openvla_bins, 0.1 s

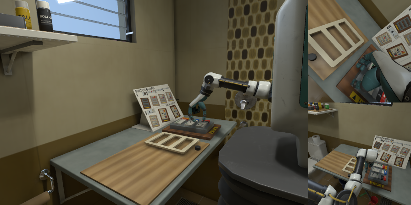R 245 90 995, 22 97 7, -91 18 38, 35, tips 15 22 125, 23 72 125, 6 72 125, -10 40 66, -22 39 59. Base. Camera 393, -4 -98 -18

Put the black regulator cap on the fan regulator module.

125 130 119 127 104 126 94 128 128 128 128 128 128 128 128 128 128 128 128 128 128 128 128 128 128
